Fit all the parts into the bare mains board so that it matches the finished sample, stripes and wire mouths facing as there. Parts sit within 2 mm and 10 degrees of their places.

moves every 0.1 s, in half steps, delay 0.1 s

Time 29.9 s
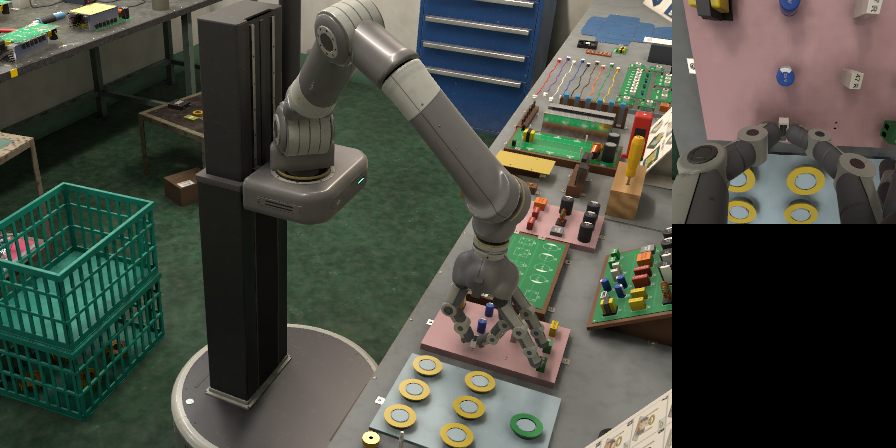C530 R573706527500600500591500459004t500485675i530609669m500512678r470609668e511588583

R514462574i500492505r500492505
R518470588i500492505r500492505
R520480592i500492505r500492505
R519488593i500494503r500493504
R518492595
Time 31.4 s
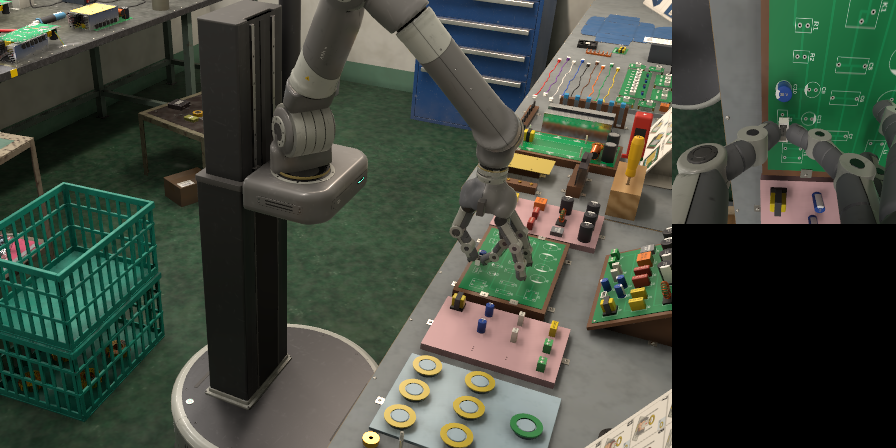C530 R585706587500600500591500459004t500485675i530595676m500512678r470594676e513573612

hold
hold
R500508500
R500516500
R500516500
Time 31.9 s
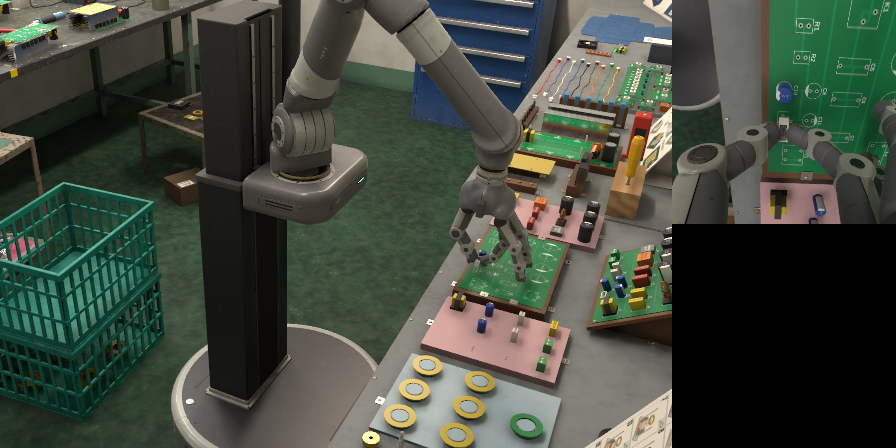C530 R585708587500600500591500459004t500485675i530595676m500512678r470594676e514574611

R498510499
R498508499
R500508500
hold
hold
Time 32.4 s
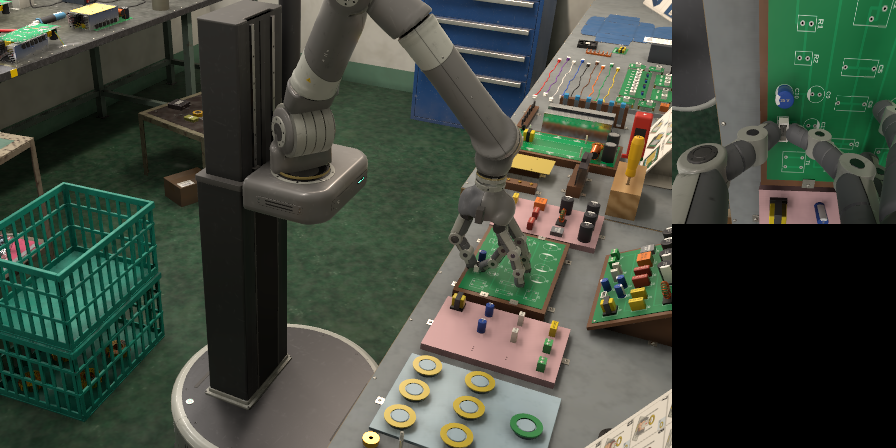C530 R585710587500600500591500459004t500485675i530595676m500512678r470594676e515574610

hold
R500502500t500508497m500486495
Rt500499500m500499500
R500502500t500498500m500501500
Rt500497500m500502500
Rt500497500m500504500
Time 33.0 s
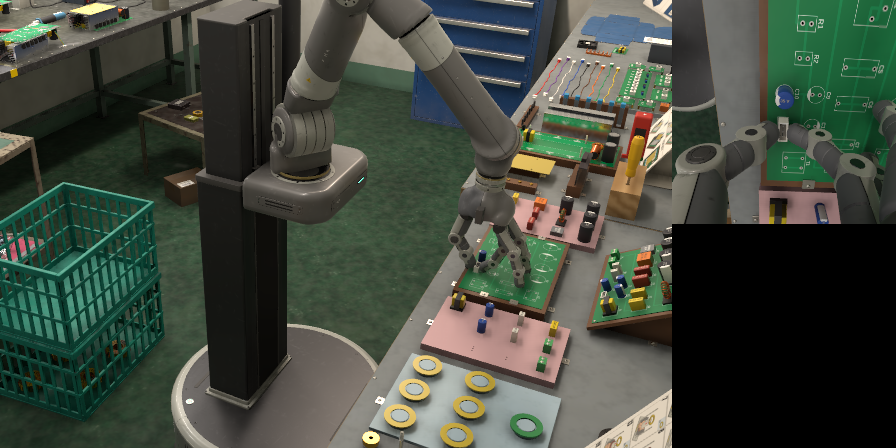C530 R585711587500600500591500459008t500482676i530595676m500513678r470594676e515574609

Rt500496500i500509496m500506500r500509496
Rt500496500i500519490m500507500r500519490
R500498500t500499500i500522486m500507500r500517490
R508480503500506500500i500518487r500516490
R517462508500516500500i500511491m500501500r500512491
